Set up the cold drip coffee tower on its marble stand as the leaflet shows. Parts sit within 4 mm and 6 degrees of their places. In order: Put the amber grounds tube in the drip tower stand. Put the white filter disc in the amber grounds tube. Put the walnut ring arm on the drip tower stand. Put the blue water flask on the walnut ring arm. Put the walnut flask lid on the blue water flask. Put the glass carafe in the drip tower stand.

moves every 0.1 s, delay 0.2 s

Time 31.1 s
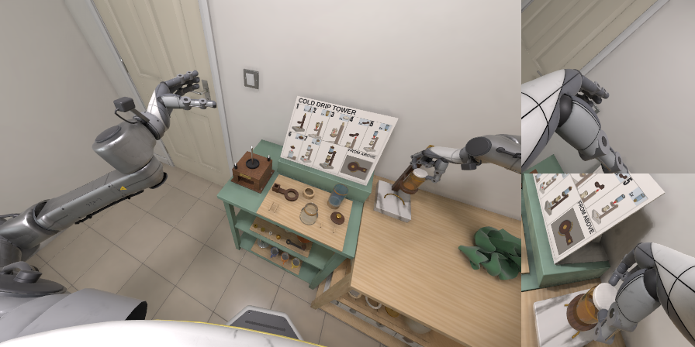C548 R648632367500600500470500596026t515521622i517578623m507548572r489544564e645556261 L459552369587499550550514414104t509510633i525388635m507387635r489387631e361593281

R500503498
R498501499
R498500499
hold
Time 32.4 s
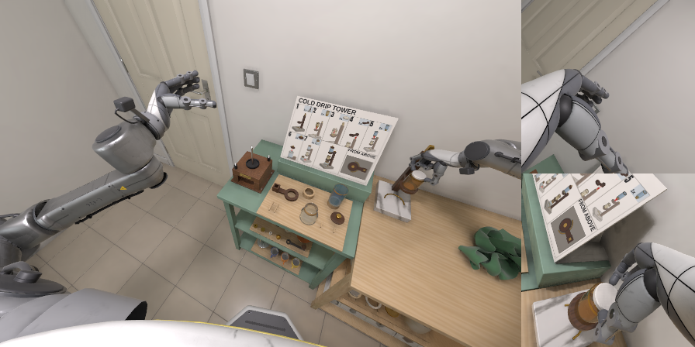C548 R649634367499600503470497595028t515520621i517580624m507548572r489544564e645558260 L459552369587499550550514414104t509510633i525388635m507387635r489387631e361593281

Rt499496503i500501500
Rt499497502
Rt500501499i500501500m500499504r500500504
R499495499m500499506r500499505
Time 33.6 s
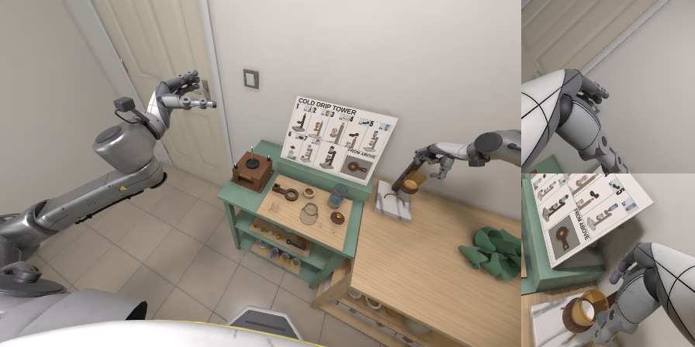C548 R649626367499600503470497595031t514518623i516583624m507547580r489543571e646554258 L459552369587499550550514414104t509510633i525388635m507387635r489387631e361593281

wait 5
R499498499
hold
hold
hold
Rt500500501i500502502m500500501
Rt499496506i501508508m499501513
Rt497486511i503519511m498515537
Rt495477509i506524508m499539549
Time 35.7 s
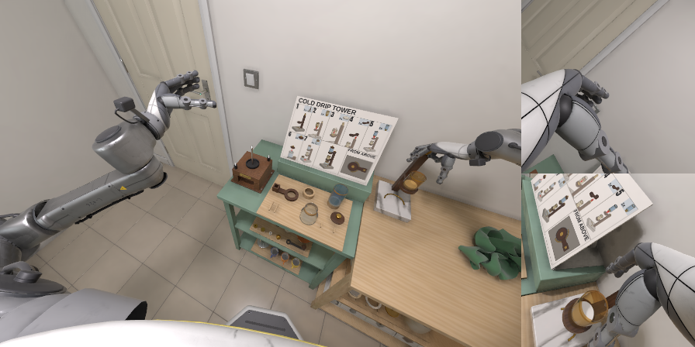C548 R649626367499600503470497595104t509490633i526608636m506613635r489543571e646554258 L459552369587499550550514414104t509510633i525388635m507387635r489387631e361593281

R472498503501496499500t502512501i500495499m500488500
R461498505501494498500t502511500i500494499m500490500
R452498506501493497500t502510500i500493499m500490500
R448499506502492497500t502510500i500491500m500489500
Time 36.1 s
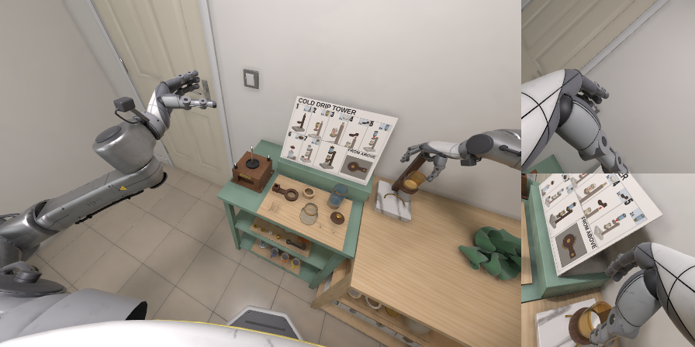C548 R638626369501600504465497594081t511503634i525602636m506599635r489543571e646554259 L459552369587499550550514414104t509510633i525388635m507387635r489387631e360594281

R446500506502492498500t502510500i500490500m500489500
R445500507502492498500t502511500i500490500m500489500
R445500507501492497500t502510500i500489500m501489500
R446500506501492498500t501508500i500489500m501495500
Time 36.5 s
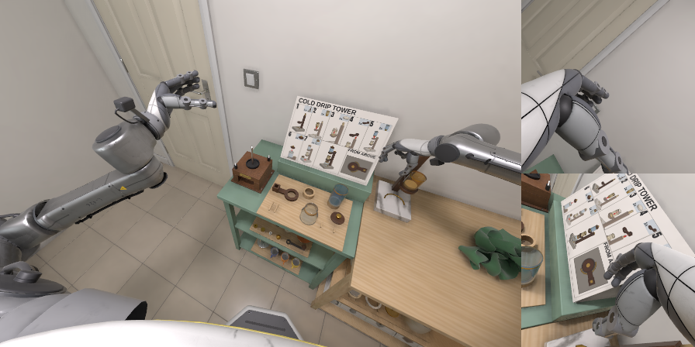C548 R615626372505600506454496589056t513516634i525590636m506585635r489543571e644556264 L459552369587499550550514414104t509510633i525388635m507387635r489387631e361594281

R446501506502492498500t500502500i500495500m500496500e489511522
R447503506502492497500t500502500i500495500e487512524
R447503507502492497500i500498500e485512525
R447503507502492498500t500504499i500497499m500497499r500500497
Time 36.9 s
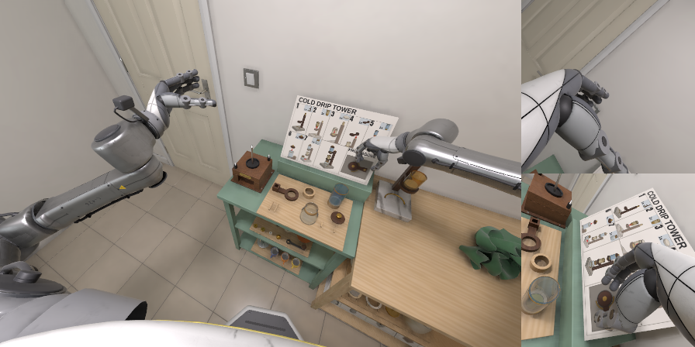C548 R592625376508599509444497583041t514522634i525580636m507578635r489543571e640559272 L459550369587499550550514414104t509510633i525388635m507387635r489387631e360592282

R446504506501492498500t500501500i500499500m501500500r500500501
R447506505501492498500t500502500i500498500m500499500r500500501
R448508506502492497500t500499501i500500501m500501501
R448509506502492497500
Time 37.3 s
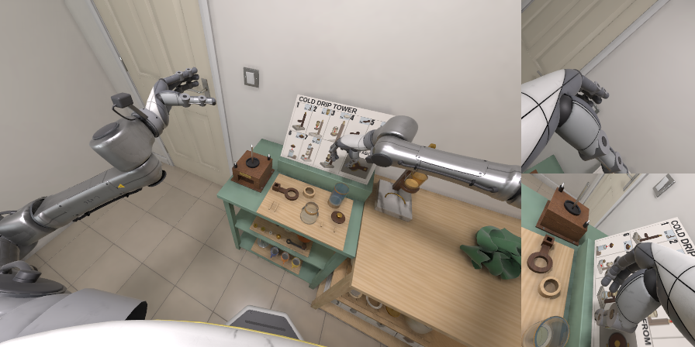C548 R569627379511599512434498575037t514524634i525578635m507577635r489543571e632565284 L459550368587499550550514414104t509510633i525388635m507387635r489387631e360592282

R448511506502492498500m500501500
R449513506502492498500
R450516506502492497500e467513526
R451518505502492497500
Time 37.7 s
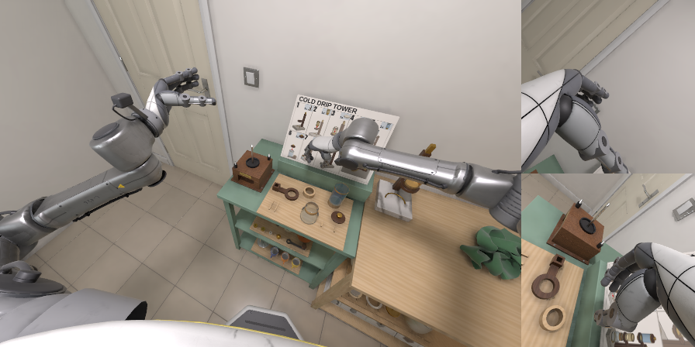C548 R547633382513598515425500567038t514524634i525578636m507578635r489543571e620572295 L459550368587499550550514414104t509510633i525388635m507387635r489387631e360592282

R454522505502492498500
R456527504502492498500
R461532504502492498500
R466537503502492498500
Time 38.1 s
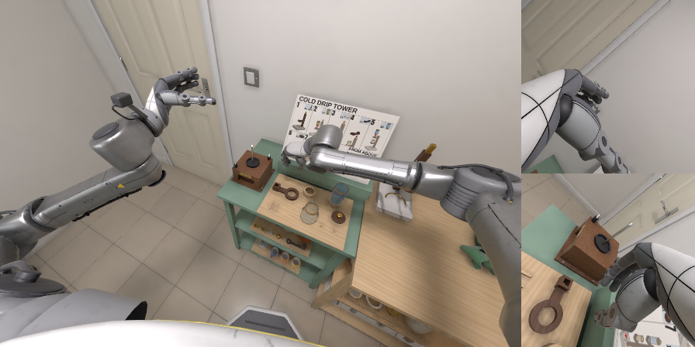C548 R526642385515597519418502557038t514524634i525578636m507578635r489543571e605578304 L459550368587499550550514414104t509510633i525388635m507387635r489387631e361592282

R477540501502492498500
R486539500502493498500
R494529500502496499500
R499518499502497499500
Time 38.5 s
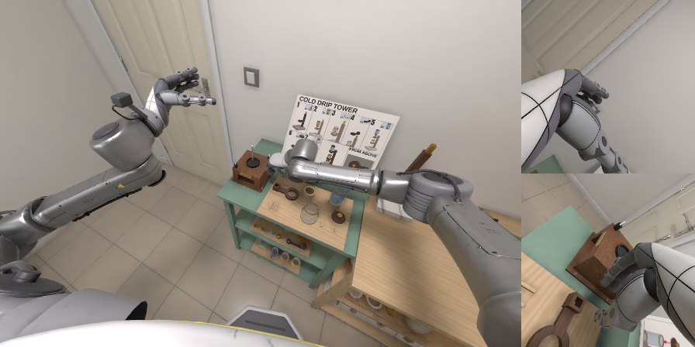C548 R515659387517596522412504547038t514524634i525578636m507578635r489543571e592587307 L459550368587499550550514414104t509510633i525388635m507387635r489387631e361592282

R502508498
hold
R501499499
hold
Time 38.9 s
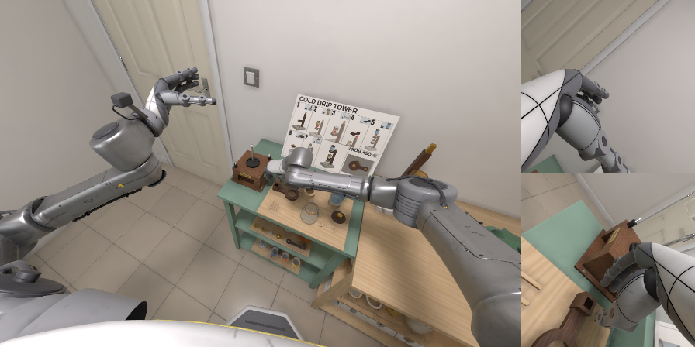C548 R514664387517595524411504545038t514524634i525578636m507578635r489543571e590590307 L459550368587499550550514414104t509510633i525388635m507387635r489387631e361592282

hold
hold
R501499498
R502499498
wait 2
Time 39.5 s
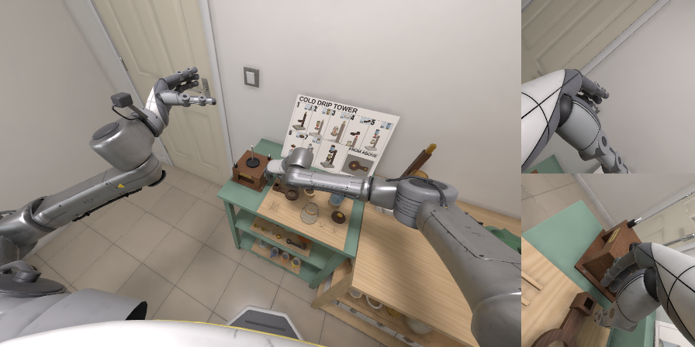C548 R515664387517595524411504545038t514524634i525578636m507578635r489543571e590590306 L459550368587499550550514414104t509510633i525388635m507387635r489387631e361592282

hold
R501505499
R502511499
R502518498
R501522498
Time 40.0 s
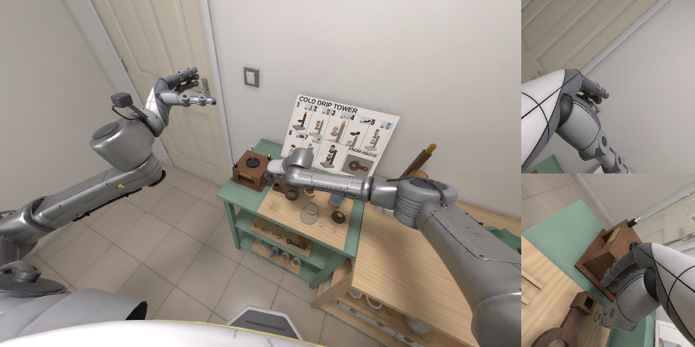C548 R515666387517596524411504545038t514524634i525578636m507578635r489543571e589591306 L459550368587499550550514414104t509510633i525388635m507387635r489387631e361592282

R501520498
R501513499
R500506498
hold
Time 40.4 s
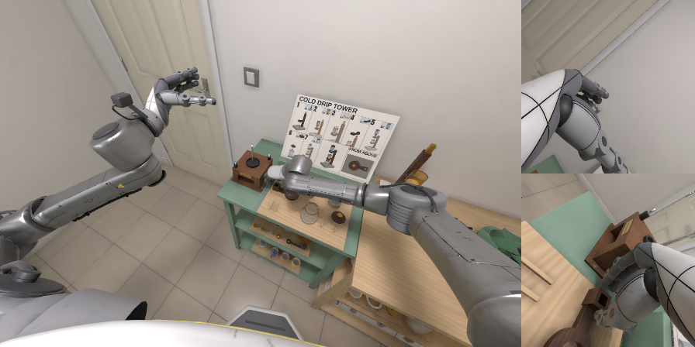C548 R515675387517596524411504545038t514524634i525578636m507578635r489543571e586596305 L459550368587499550550514414104t509510633i525388635m507387635r489387631e361592282

hold
hold
Rt501505500i500494500m500497500
Rt501506500i500493500m500493500
Rt501506500i500493499m500490500
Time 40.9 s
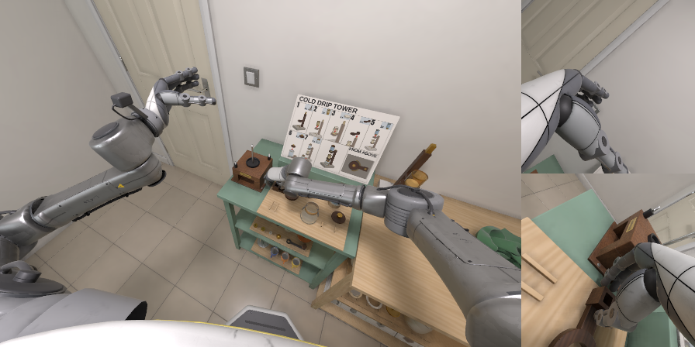C548 R515676387517595524411504545038t514524634i525578636m507578635r489543571e586596304 L459550368587499550550514414104t509510633i525388635m507387635r489387631e361592282

R501499499t501505500i500493499m500495500
Rt500503499i500497499m500500499
Rt501509497i500496499m500499498r500500499
Rt501515496i499494498m500495498r500500497
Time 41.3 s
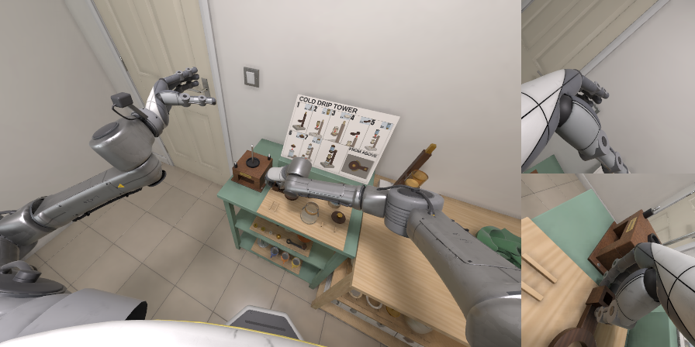C548 R515676387517595524411504545027t515527635i526570636m507571636r489543571e586596304 L459550368587499550550514414104t509510633i525388635m507387635r489387631e361592282

Rt501516496i499492498m499494498
Rt501514496r500500497
Rt501514496r500500497
Rt501514497m500494498r500500497
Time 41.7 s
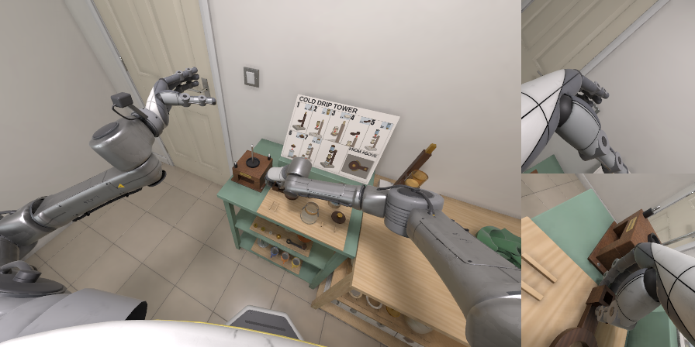C548 R515676387517596524411504545025t515529634i526571636m506571635r489543568e586596304 L459550368587499550550514414104t509510633i525388635m507387635r489387631e361592282

Rt501514497r500500497
Rt501514497r500501497
R501496498t501514496r500501497
R501490498t501514496r500501497e502492504
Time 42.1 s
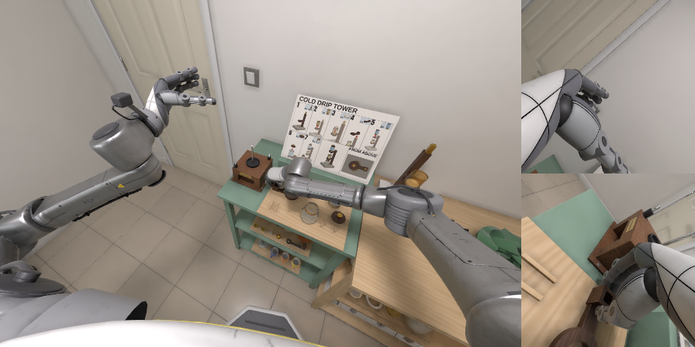C548 R515676387517596524411504545025t515529634i526571636m507571635r489544564e586596304 L459550368587499550550514414104t509510633i525388635m507387635r489387631e361592282

R505480499500503500500t501514496r500501498
R513469499500507500500t501514496r500501498
R523461499500511500500t501514497r500501499
R531459499500513501500t501514497r500501499
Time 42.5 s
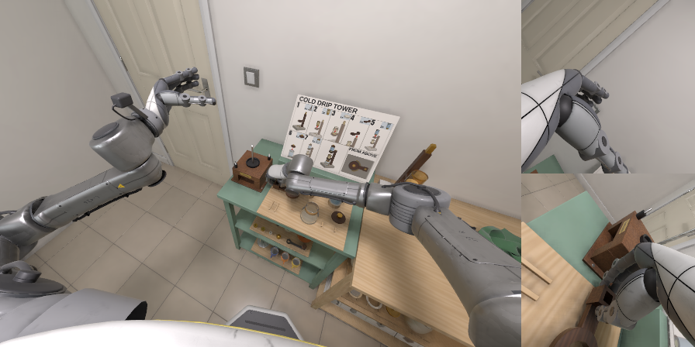C548 R518668387518595524413504550025t515529634i526571636m507571635r489545561e591593304 L459550368587499550550514414104t509510633i525388635m507387635r489387631e361592282

R537459499500513500500t501514497
R541460499500514500500t501514496
R542462499499514500500t501514496
R543463499499514500500t501514496e526477493
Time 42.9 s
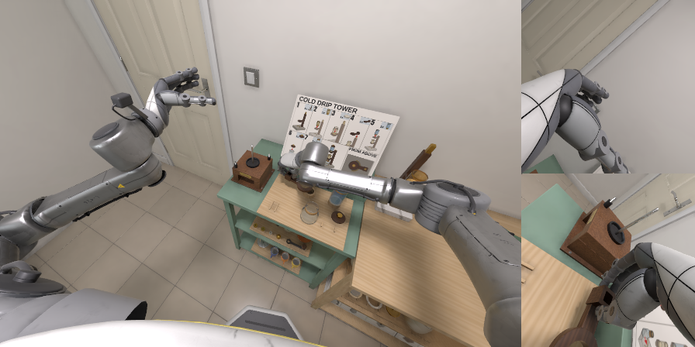C548 R530653387521595521423504564025t515529634i526571636m507571635r489546560e601589302 L459550368587499550550514414104t509510633i525388635m507387635r489387631e361592282

R543463499500514499500t501514496
R544464499500514499500t501514496
R545465499499515500500t501514497
R546467499499514500500t501514497
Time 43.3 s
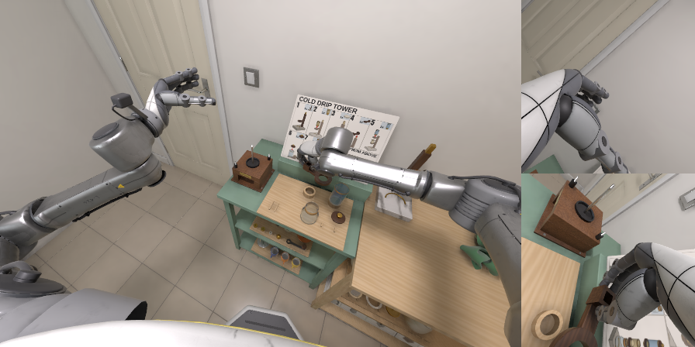C548 R549637386525595516438503578025t515529634i526571636m507571635r489546560e613580297 L459550368587499550550514414104t509510633i525388635m507387635r489387631e361592282

R546467499500514499500t501514497
R547467499500514499500t501514496
R547468499499514500500t501514496e517477489
R547469499499514500500t501514496e515477490
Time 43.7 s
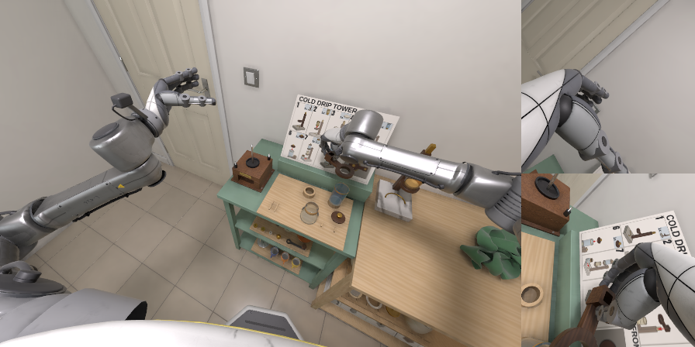C548 R571621386528596509458504591025t515529634i526571636m507571635r489546560e625570290 L459550368587499550550514414104t509510633i525388635m507387635r489387631e360592282

R547469499500514499500t501514496e513480490
R548470499500514499500t501514496e511481491
R549471499500514500500t501514496
R549472499500514500500t501514497
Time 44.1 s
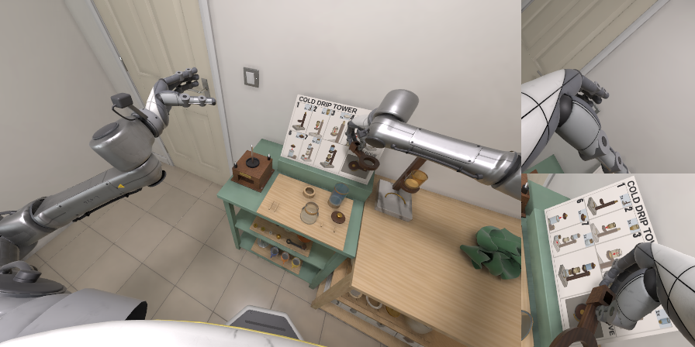C548 R589610386529596504476504597025t515529634i526571636m507571635r489546560e630563286 L459550368587499550550514414104t509510633i525388635m507387635r489387631e360592282

R549474498499514499500t501514497
R549474499500514499500t501514497
R550476499500514499500t501514496
R551478499500514500500t501514496
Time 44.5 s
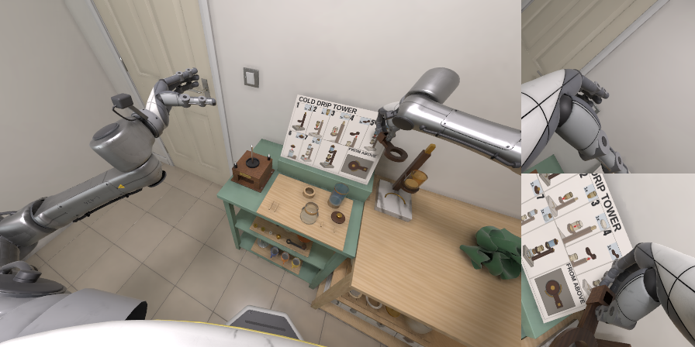C548 R611599386529596497497504600025t515529634i526571636m507571635r489546560e634555282 L459550368587499550550514414104t509510633i525388635m507387635r489387631e360592282

R553480499500514500500t501514496e502486498
R553484498500514499500t501514496
R554491498500514499500t501514496
R553500499500514499500t501514496
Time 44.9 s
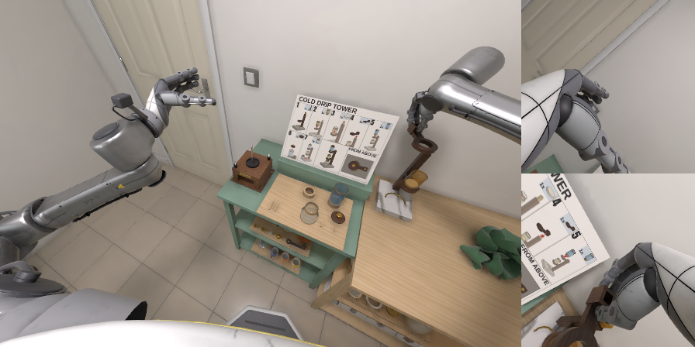C548 R636589385527596490521505598025t515529634i526571636m507571635r489546560e637548279 L459550368587499550550514414104t509510633i525388635m507387635r489387631e360592282

R546511499500513499500t501514496
R532524499500511499500t501514497i498491498
R519528499501509499500t501514497
R507523499501506498500t500514496
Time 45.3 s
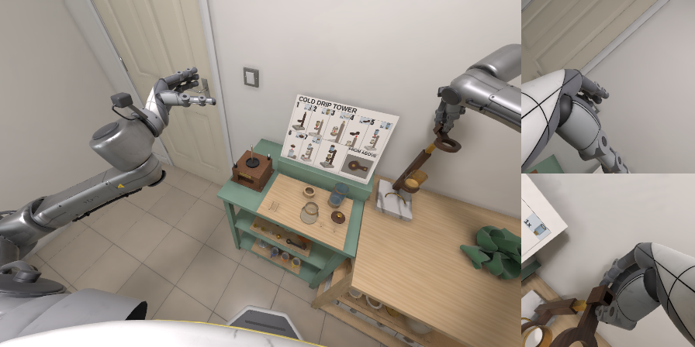C548 R656594385524596484539506592025t515530634i526571636m507571635r489546560e635551280 L459550368587499550550514414104t509510633i525388635m507387635r489387631e360592282

R501513498500504499500t501514496
R499505498t501514496
Rt500514496
Rt500514496
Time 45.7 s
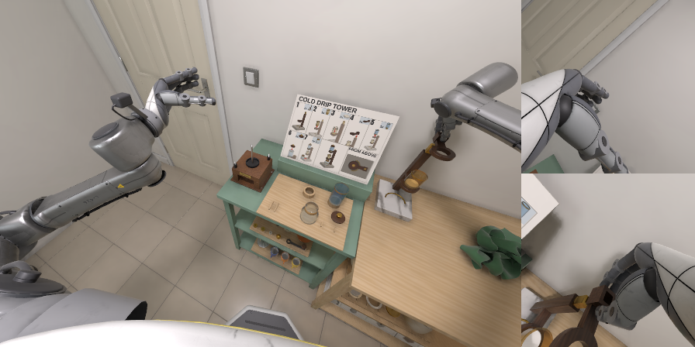C548 R658600385524596483545505589025t515529634i525571636m507571635r489546560e635554281 L459550368587499550550514414104t509510633i525388635m507387635r489387631e360592282

R499499499t500514496
Rt500514496
Rt500514496
R498499499t500514496
Rt500514497
Rt500514497
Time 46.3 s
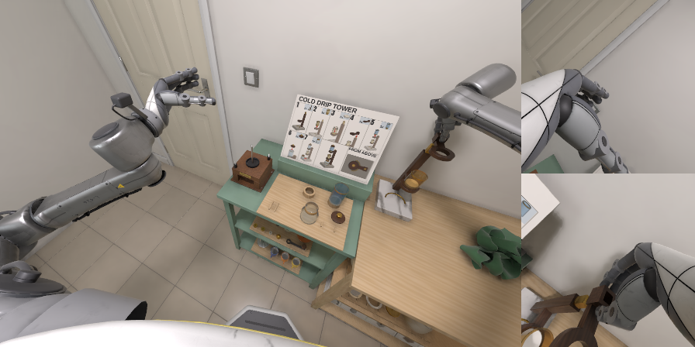C548 R658601385524596483545505589025t515529634i525571636m507571635r489546560e635554281 L459550368587499550550514414104t509510633i525388635m507387635r489387631e360592282

Rt500514497
Rt500515496
Rt500515496
R499502499502500501500t500515496
R499506498502501502500t500514496
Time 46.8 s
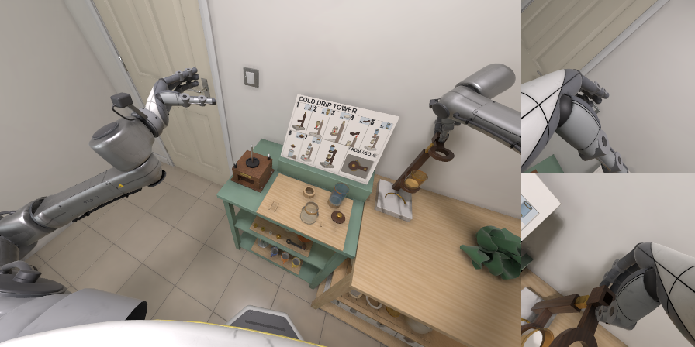C548 R658601385524596483545505589025t515529634i525570636m507571635r489546560e635554281 L459550368587499550550514414104t509510633i525388635m507387635r489387631e360592282

R500508498t500514496
R500507499t500514496
R499508499501500500500t500514496
R499510499t500514496e498504503
